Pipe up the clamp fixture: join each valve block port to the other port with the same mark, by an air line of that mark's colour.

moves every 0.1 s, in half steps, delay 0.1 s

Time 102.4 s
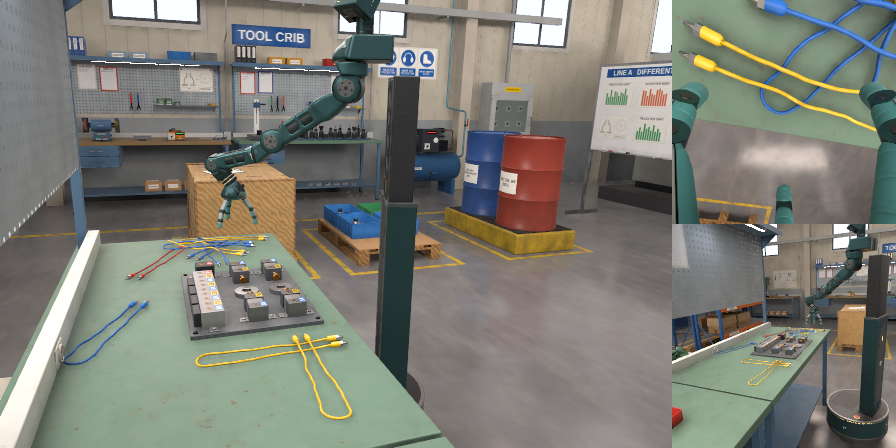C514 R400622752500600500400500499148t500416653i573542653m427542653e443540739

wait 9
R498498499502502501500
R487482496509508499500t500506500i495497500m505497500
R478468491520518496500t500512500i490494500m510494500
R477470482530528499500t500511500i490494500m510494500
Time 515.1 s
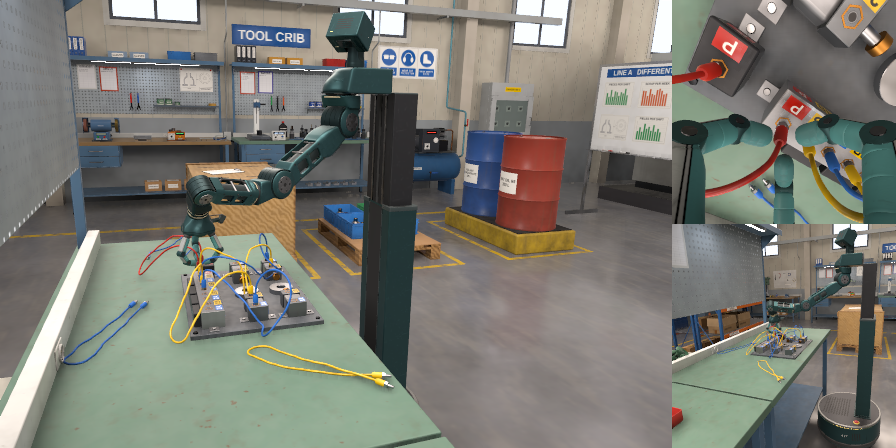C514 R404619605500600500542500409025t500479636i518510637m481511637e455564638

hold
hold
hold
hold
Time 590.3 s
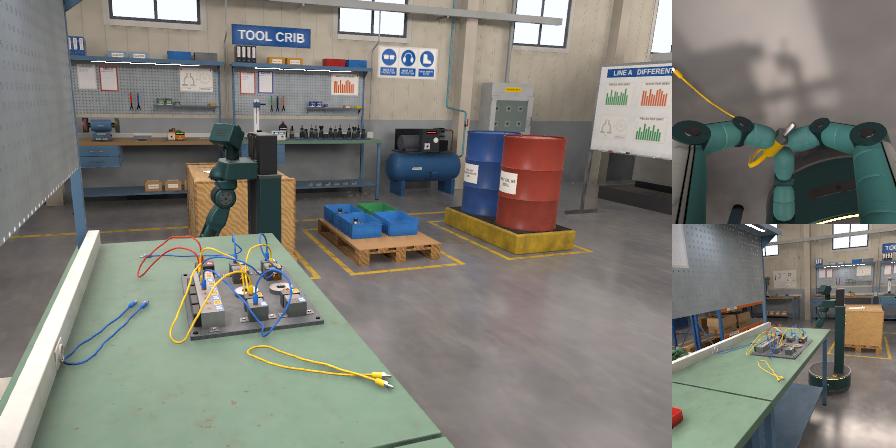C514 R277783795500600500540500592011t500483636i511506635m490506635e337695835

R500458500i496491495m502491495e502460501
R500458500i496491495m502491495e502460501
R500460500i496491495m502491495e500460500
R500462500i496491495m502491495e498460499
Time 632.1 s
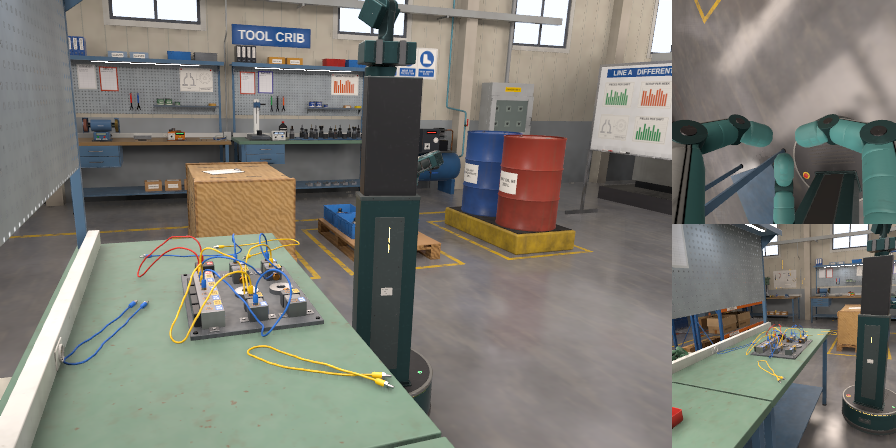C514 R581603861460584538560555442024t500480636i518510636m482510636e558575796

B494501495
B497501499
B494500504
B487500510
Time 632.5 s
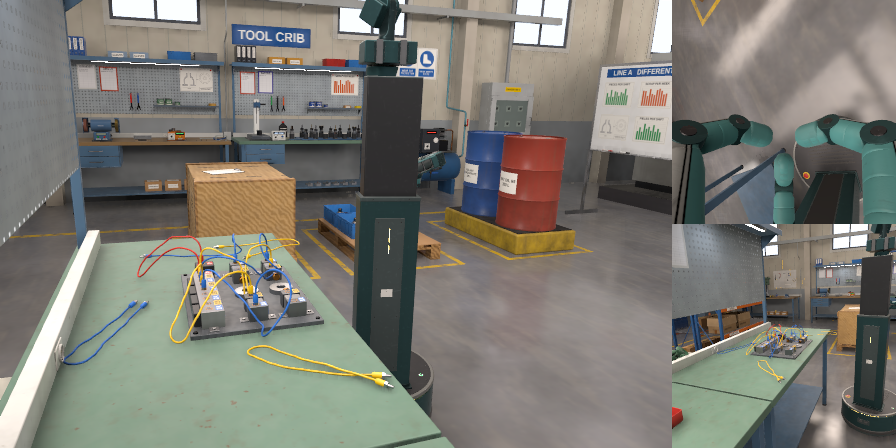C514 R582603857461584538560554441024t500480636i518510636m482510636e559575793

B477500519
B469500530
B461499540
R499498496500498500500 B454498548
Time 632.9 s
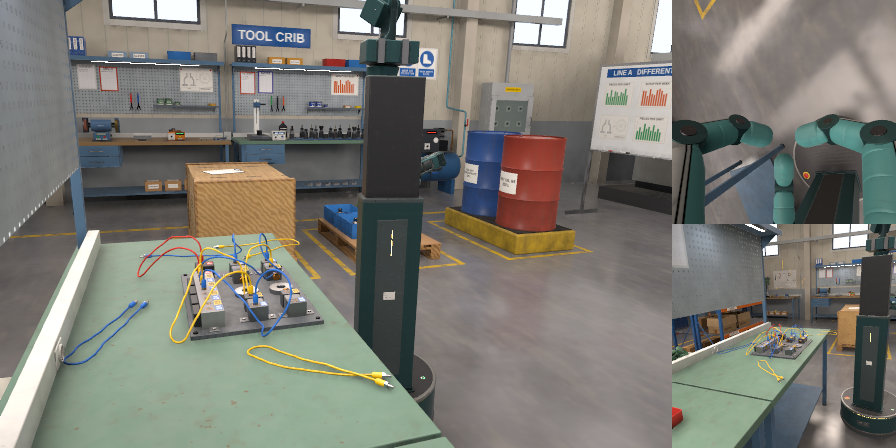C514 R581603850460584537561554443024t500480636i518510636m482510636e559575784

R498500499 B448497552
B443496555
B438495557
B434495558
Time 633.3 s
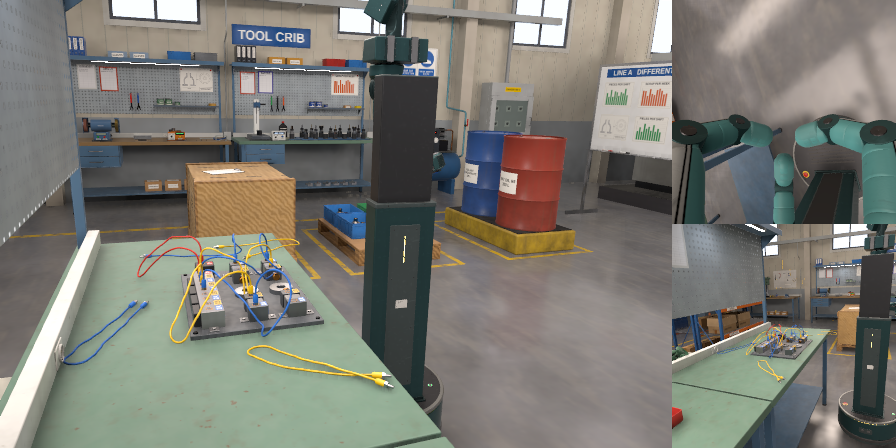C514 R572603831455584530569554452024t500480636i518510636m482510636e560575764

B432495558
B431494558
B430494558
B430494555
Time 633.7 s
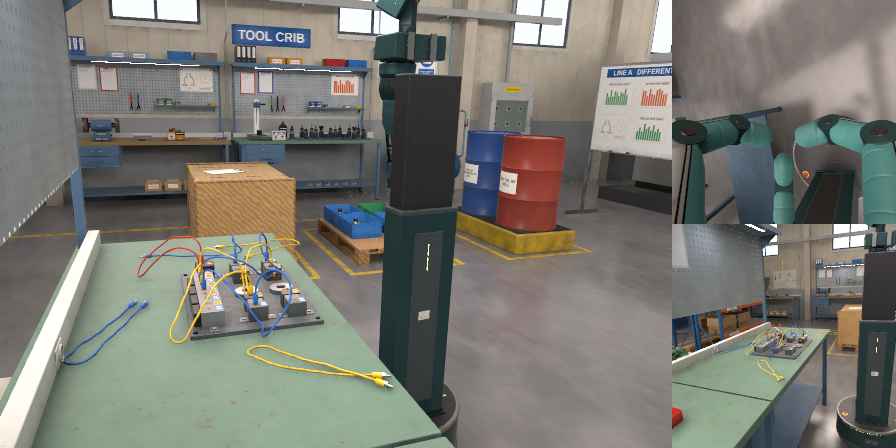C514 R566603805451584522576554465024t500480636i518510636m482510636e566575736

B432495552
B436495548
B439496545
B443496542
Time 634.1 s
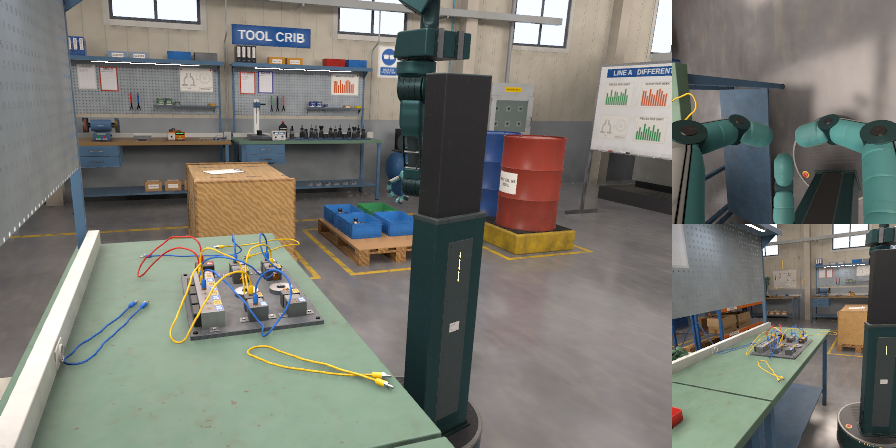C514 R565603778447584514581554478024t500480636i518510636m482510636e576575710

B450496537
B456497532
B463497525
B470498520
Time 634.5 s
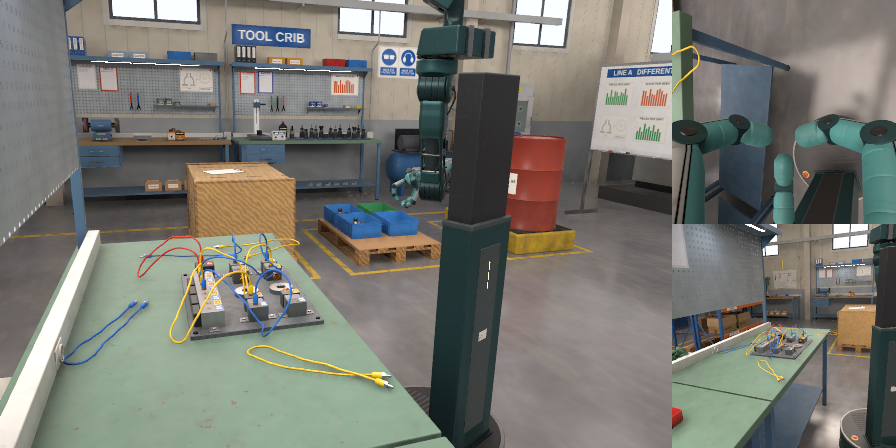C514 R568603757446584507583554489024t500480636i518510636m482510636e588575692

B479498512
R499502504 B487498505
R499502504
hold
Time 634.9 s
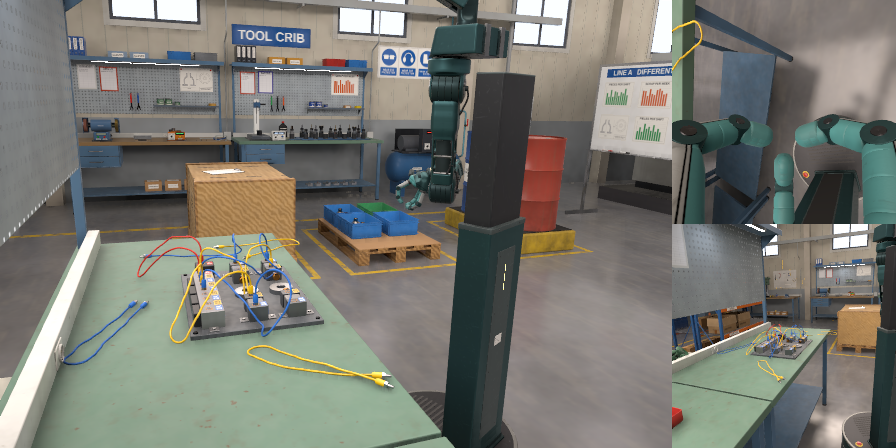C514 R571603748446584504584554493024t500480636i518510636m482510636e593575684

hold
hold
hold
hold
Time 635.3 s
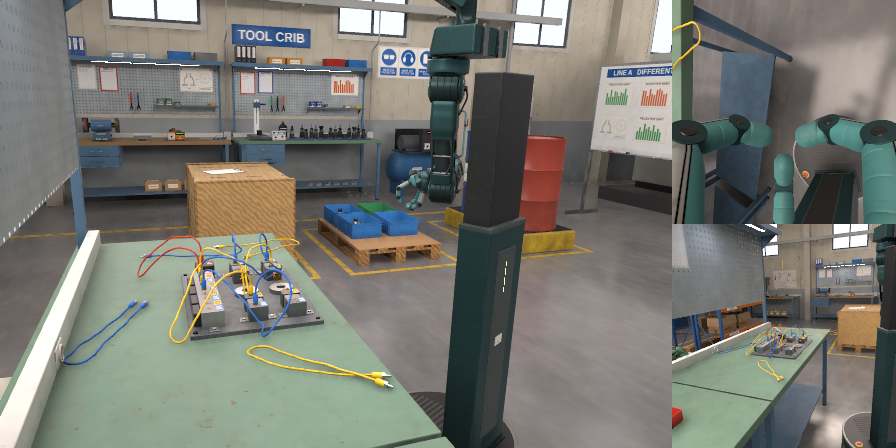C514 R571603749446584504584554493024t500480636i518510636m482510636e594575685

hold
hold
hold
B501500502
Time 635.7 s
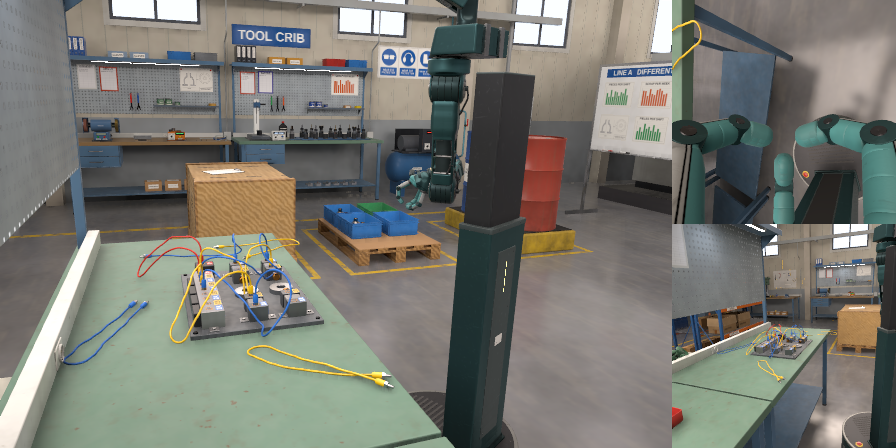C514 R571603749446584504584554493024t500480636i518510636m482510636e594575684

B504500508
B509500519
B515500531
R495502503 B519501543
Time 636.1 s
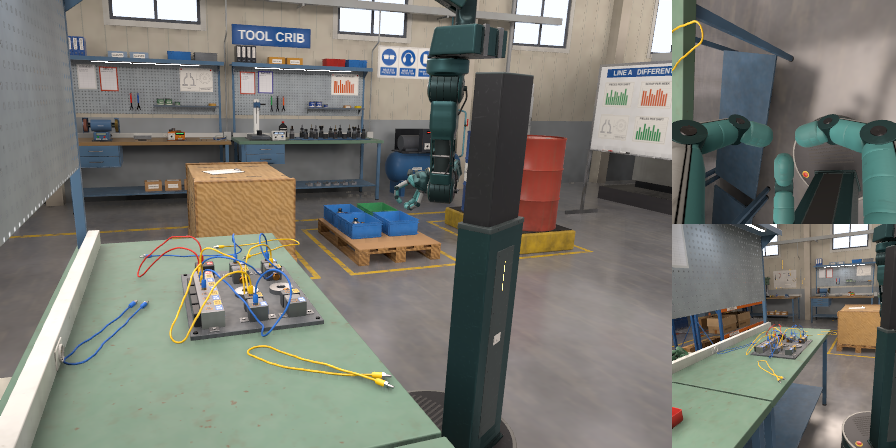C514 R568603749446584503584554495024t500480636i518510636m482510636e592575686

B524501554
B528502562
B532503570
B535504577
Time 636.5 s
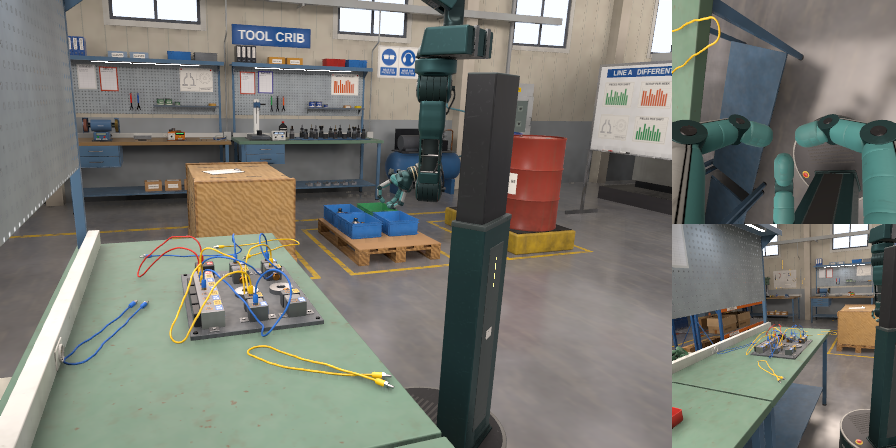C514 R549603751446584496584554505024t500480636i518510636m482510636e581575691

R496500499 B538504580
B541505583
B542505585
B543505584
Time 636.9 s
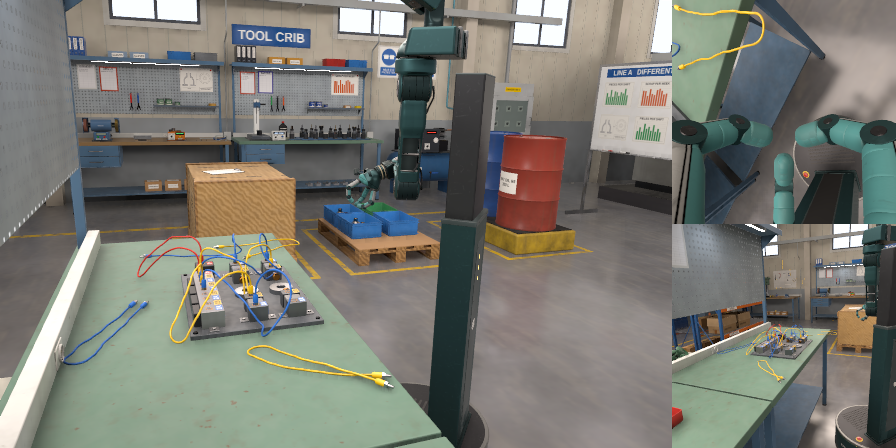C514 R516603747448584484581554523024t500480636i518510636m482510636e561575695

B544505584
B543505582
B542505579
B541505575
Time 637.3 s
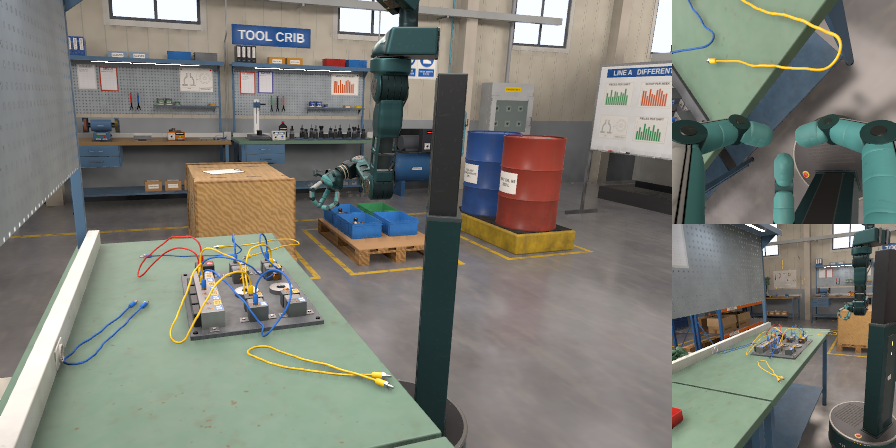C514 R481603734454584472572554543024t500480636i518510636m482510636e538575694

B539505569
B536504563
B533504556
B529503551
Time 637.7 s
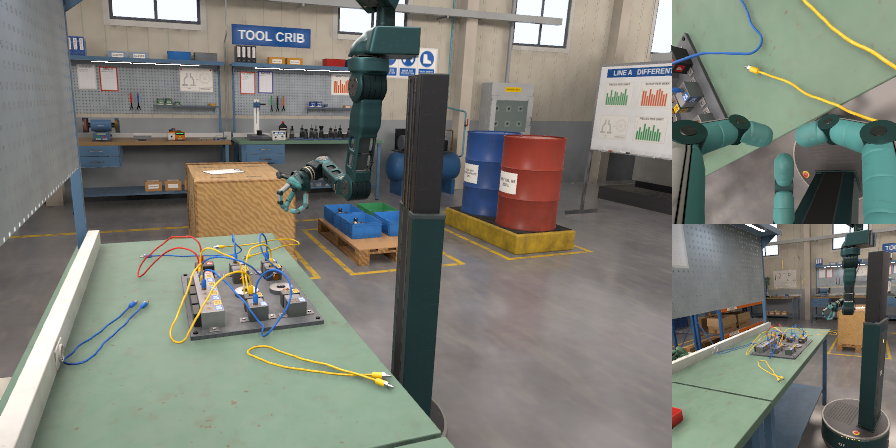C514 R453603714462584462561554558024t500480636i518510636m482510636e517575689

B525503542
R504498501 B520503534
B516502526
B511502518
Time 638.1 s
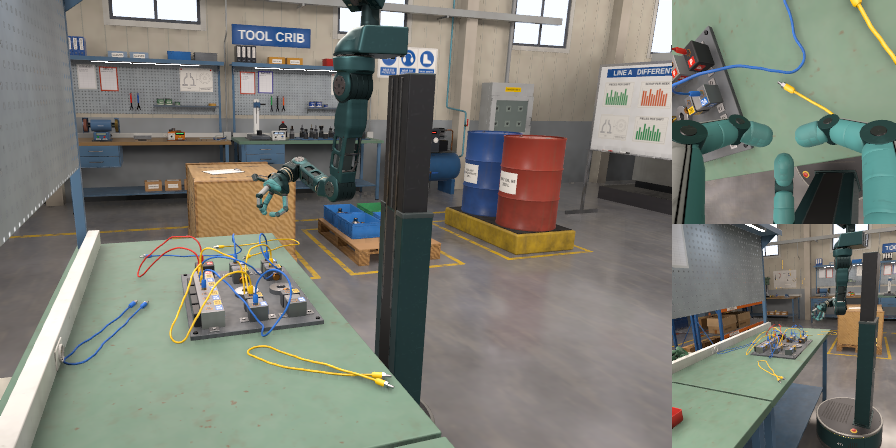C514 R438603699468584457552554567024t500480636i518510636m482510636e505575683

R503500503 B506502510
hold
hold
R502498501
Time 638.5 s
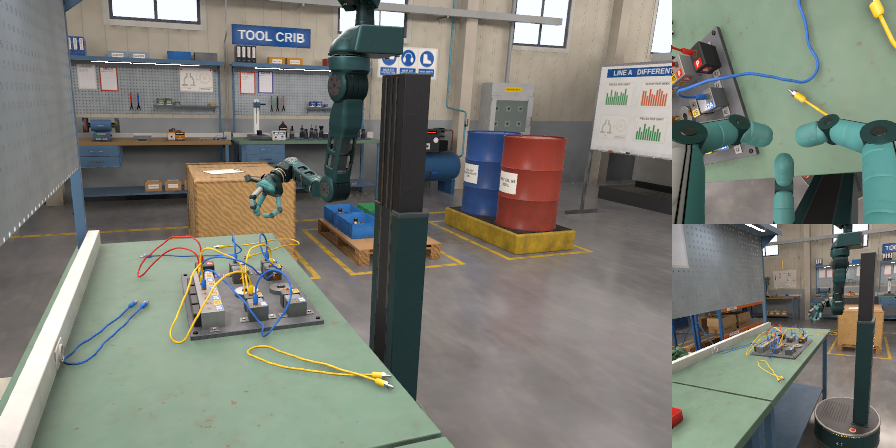C514 R434603695469584456549554568024t500480636i518510636m482510636e501575682

hold
hold
hold
hold
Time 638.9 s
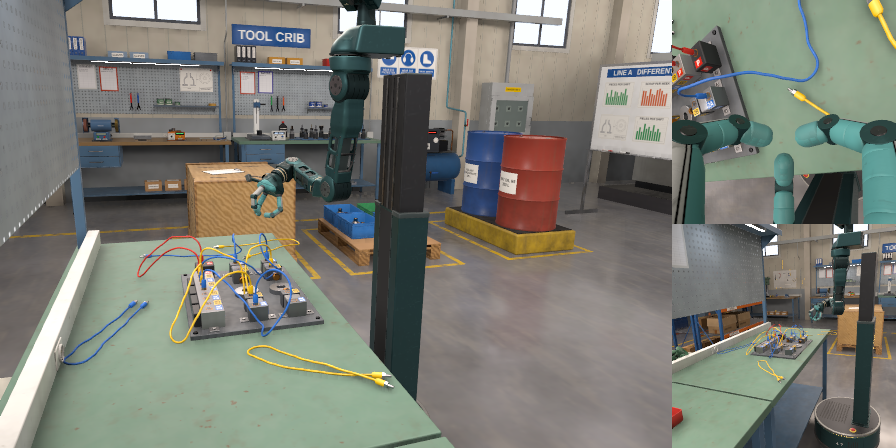C514 R434603695469584456549554568024t500480636i518510636m482510636e501575682

hold
hold
R498530493500498500500 B500500500
R494564485500496500500
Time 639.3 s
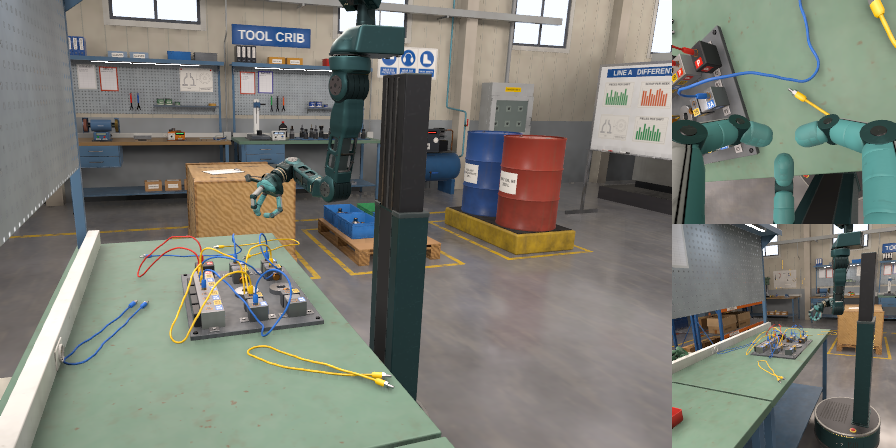C514 R434603695469584456549554568024t500480636i518510636m482510636e501575682

R490592478500494500500
R489606475499492502500
R492592479
R494564485502496501500
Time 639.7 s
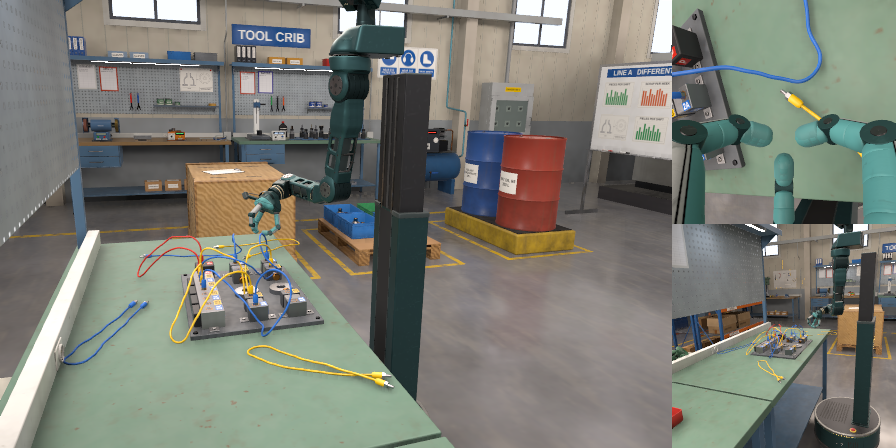C514 R432622690471584453545555570024t500480636i518510636m482510636e501575681

R498534493
hold
R500500500
hold
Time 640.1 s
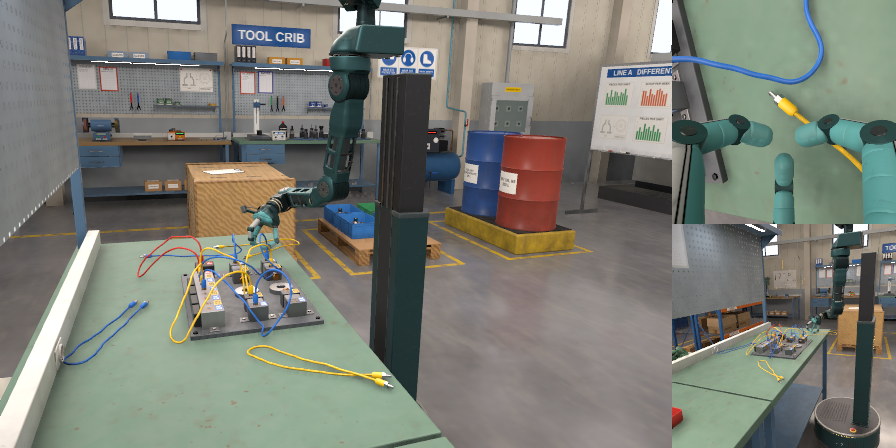C514 R432631689471584454544555571024t500480636i518510636m482510636e500574682

R497500497
R486508491
R472518482
R465522480
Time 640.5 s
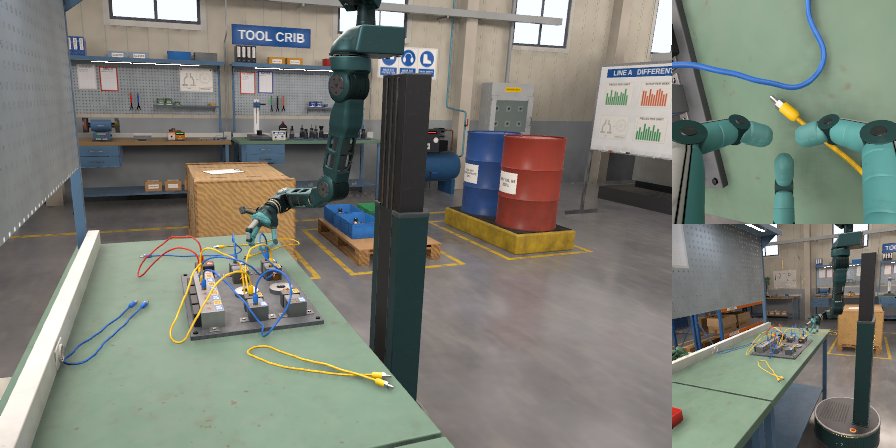C514 R430632687471584454544554571024t500480636i518510636m482510636e499574682

R466522481
R481520487
R495518496
R500514500
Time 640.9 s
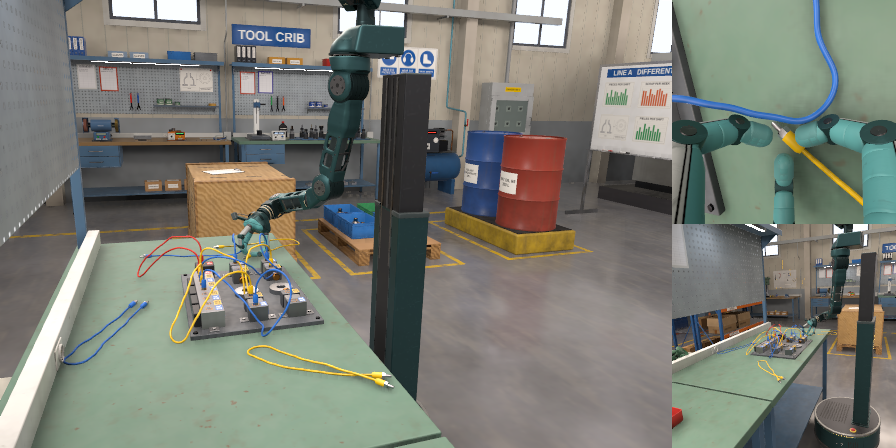C514 R424637683472584454544554571024t500480636i518510636m482510636e495574683

R502510501
hold
R500502500
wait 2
Rt500505500i496498500m504498500
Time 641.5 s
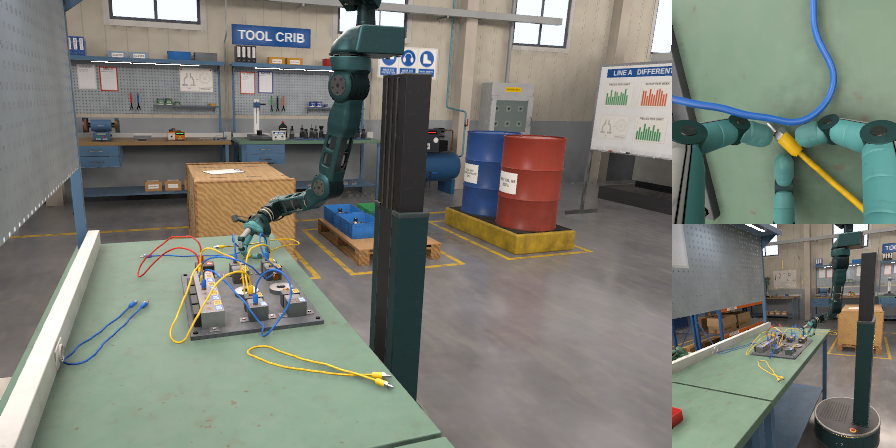C514 R424638684471584454544554571024t500480636i517510636m482510636e495573684

hold
Rm504498500
Rt500504500i496498500m504498500
Ri496498500m504498500
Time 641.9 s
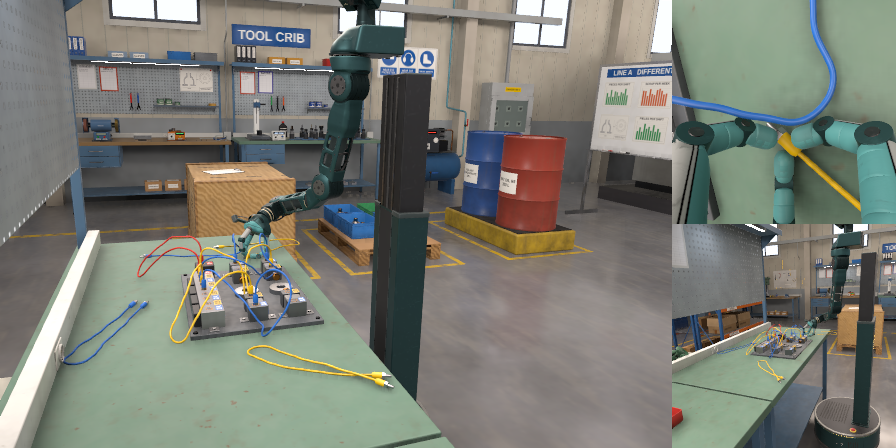C514 R424639684471584454544554571015t500485636i514508636m486508636e495573684

Rt500503500m504498500
Rt500500499i498499498m503498498
Rt500502497i494496494m507496494
Rt500505495i489494491m511494491
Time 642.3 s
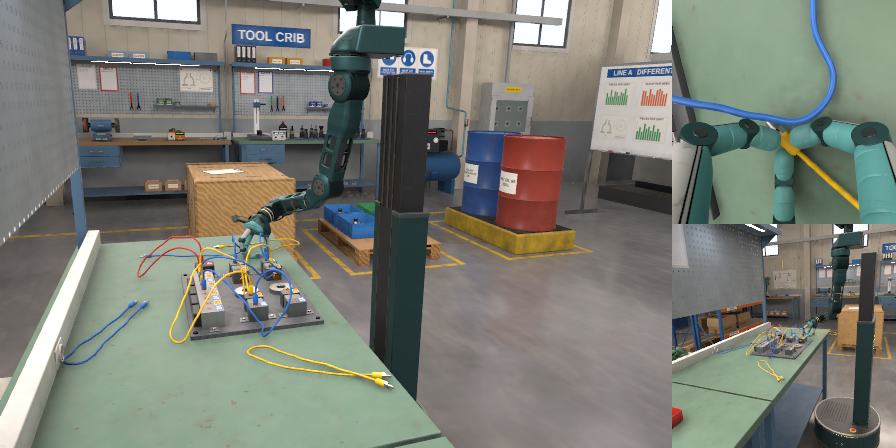C514 R424639684471584454544554571012t500487635i513508637m487507637e495573684

Rt500506496i488493491m511493491
Rt500504498
Rt500501500
hold
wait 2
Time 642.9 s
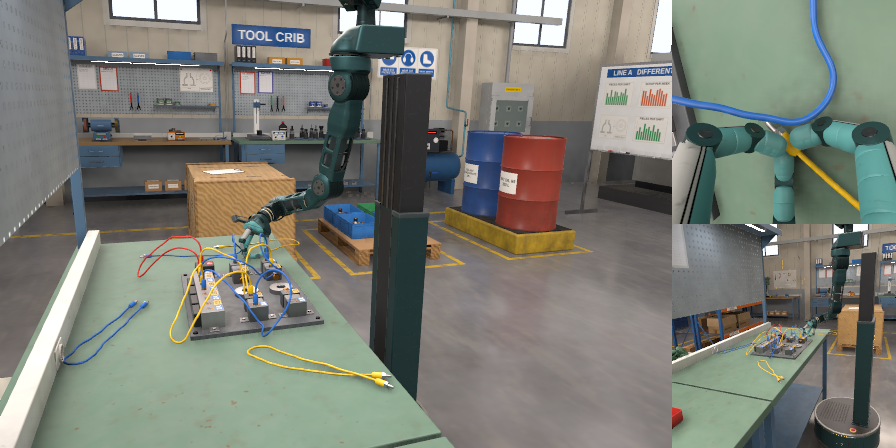C514 R424639684471584454544554571008t500493631i513508636m487507637e495573684

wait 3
R500498500
R500492500
R500482500
R500474500
R502460501503498497500
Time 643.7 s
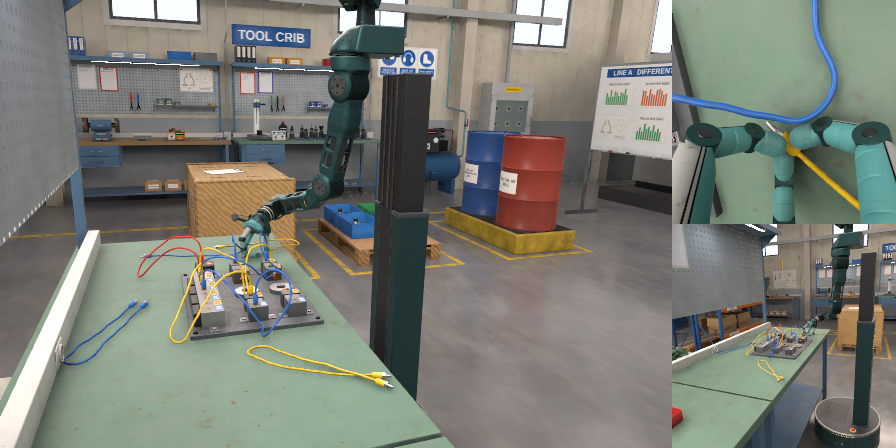C514 R424637684471584454544554571008t500493631i513508636m487507637e495574683

R506442502510496495500
R522426505517492493500
R551414506522490490500
R559406492527490488500
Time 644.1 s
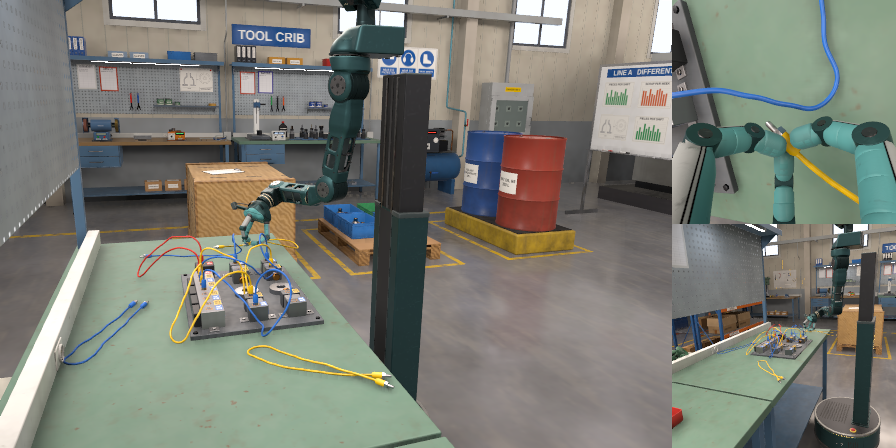C514 R427625685476588459543547577008t500493631i513508636m487507637e499575680

R547402465529490489500
R527404437527490488500
R507410416525490489500
R492422403522490490500
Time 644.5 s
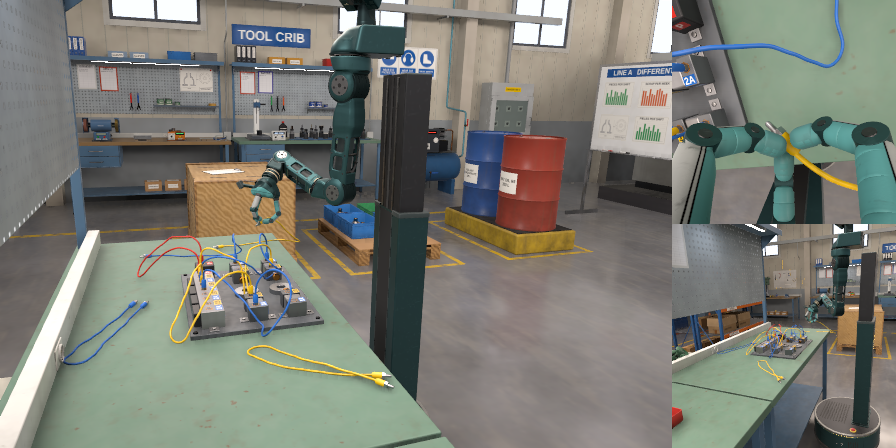C514 R437604678485596478541526588008t500493631i513508636m487507637e505576674

R486432396521490492500
R483444391521490494500
R481456384523492493500
R481478380526492492500
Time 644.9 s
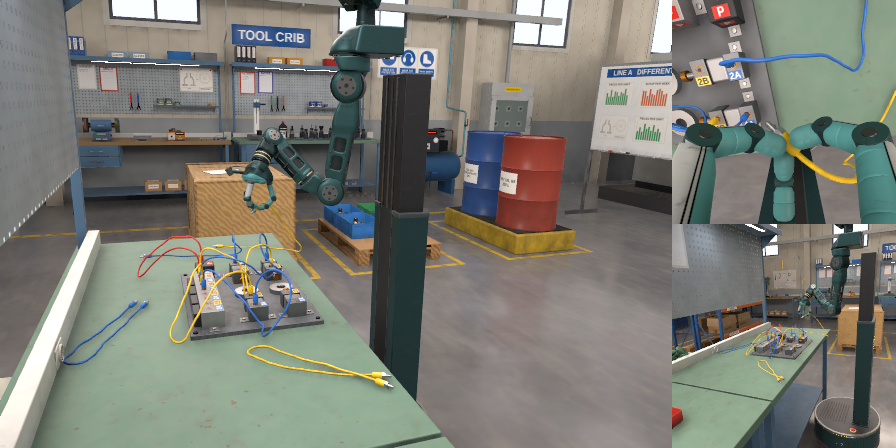C514 R436589657492600496535507593008t500493631i513508636m487507637e497575671

R479508377528490490500
R481540384530488487500
R485568398532488485500i489494491
R488592422534488486500
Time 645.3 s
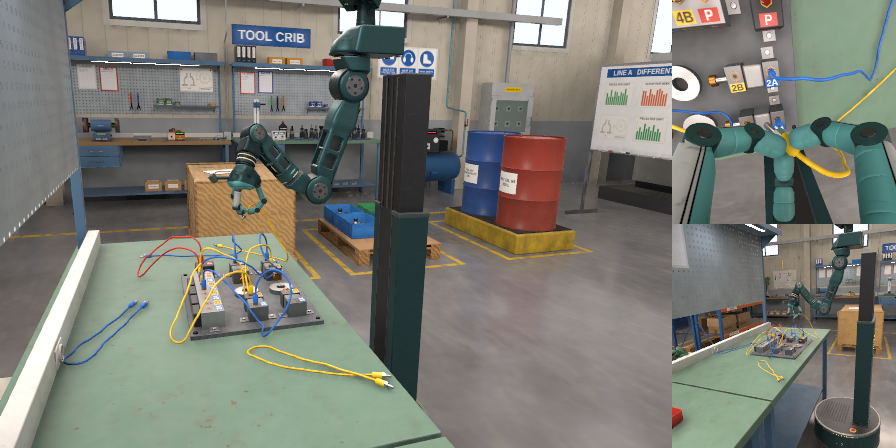C514 R432590631500598518528483594007t500493631i512507636m488507637e484571659

R488608446534488486500
R491606470530490487500
R496584488524492491500
R498556499514494496500
